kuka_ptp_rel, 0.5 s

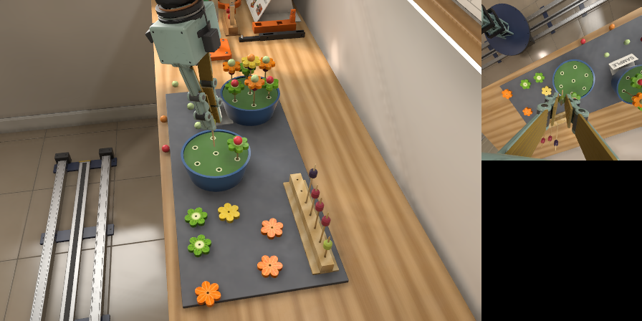R joints -40 29 116 -20 33 89, 596 386 1036, 17 -10 -98, 55 84 1, 17. Torso joints 153. Camera 534 -356 1648, 12 69 -71, 99 -17 1

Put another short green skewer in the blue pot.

PTP_REL {A1 -2.66, A2 2.81, A3 4.05, A4 -3.71, A5 -6.58, A6 4.43}
GRIP(14.6)
